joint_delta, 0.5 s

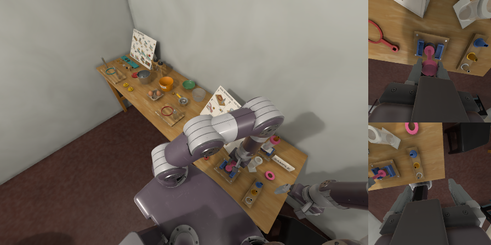R joints 10 19 28 117 0 16 -10, 355 -241 1052, 0 0 -100, 0 -100 0, 94. L joints -29 42 27 100 0 12 28, 369 18 955, -1 0 -100, -1 -100 0, 38. Torso joints 870. Base. Camera -7 49 1734, 40 40 -83, 71 -71 0

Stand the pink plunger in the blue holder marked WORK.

L501522505485498486501462 B500500500
